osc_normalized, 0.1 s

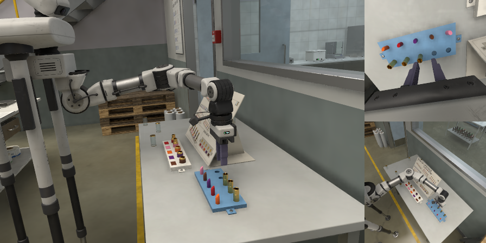R 724 -345 94, -1 1 -100, 0 100 1, 32. Base. Camera 479 -1170 459, 14 95 -26, 98 -17 -7

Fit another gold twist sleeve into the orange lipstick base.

[0.008, -0.031, -0.029, 0.000, 0.000, 0.000, 0.42, 0.000, 0.000, 0.000]
